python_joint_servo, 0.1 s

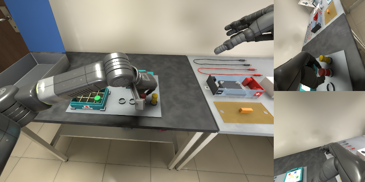R joints 114 68 -60 127 -111 83 -72, 498 -227 312, 50 55 -67, 81 -58 13, 96, tips 15 -12 123, 21 106 124, 4 106 125, -13 107 122, -28 104 102. L joints 92 24 -74 106 59 -71 12, 531 -28 63, 28 12 -95, -45 89 -2, 10, tips 15 -28 124, 16 -63 125, 7 -44 71, -10 -40 63, -21 -40 57. Torso joints 158. Camera 184 -1 437, 70 0 -71, 0 -100 0
right.servo_j([1.990, 1.182, -1.041, 2.223, -1.938, 1.441, -1.264])
right.gripper.move(0.096)
right.move_thumb(0.015, -0.012, 0.123)
right.move_index(0.021, 0.106, 0.124)
right.move_middle(0.004, 0.106, 0.125)
right.move_ring(-0.013, 0.107, 0.122)
right.move_little(-0.028, 0.104, 0.102)
left.servo_j([1.603, 0.410, -1.283, 1.848, 1.026, -1.247, 0.215])
left.gripper.move(0.010)
left.move_thumb(0.015, -0.028, 0.124)
left.move_index(0.016, -0.063, 0.125)
left.move_middle(0.007, -0.044, 0.071)
left.move_ring(-0.010, -0.040, 0.063)
left.move_little(-0.021, -0.040, 0.057)
torso.move(0.158)

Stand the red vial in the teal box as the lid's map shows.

left.servo_j([1.616, 0.407, -1.274, 1.842, 1.042, -1.256, 0.210])
left.gripper.move(0.000)
left.move_thumb(0.016, -0.038, 0.121)
left.move_index(0.017, -0.055, 0.122)
left.move_middle(0.007, -0.044, 0.068)
left.move_ring(-0.010, -0.040, 0.061)
left.move_little(-0.020, -0.040, 0.056)
